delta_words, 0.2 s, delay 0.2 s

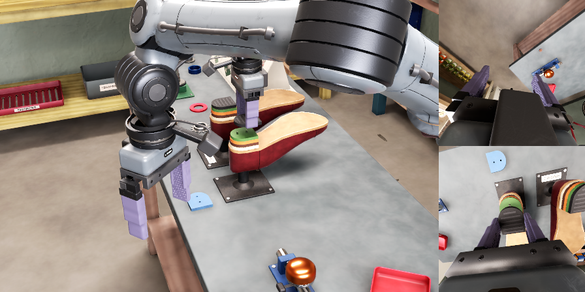R 41 667 1243, -1 100 0, -30 0 95, 51. L -107 528 701, 0 100 0, 54 0 84, 94. Base. Camera 866, -2 51 86, 100 4 0

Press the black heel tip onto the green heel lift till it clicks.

R left 9 down 12 near 4 close 10 L right 1 away 1 tipaway 0 B500500500
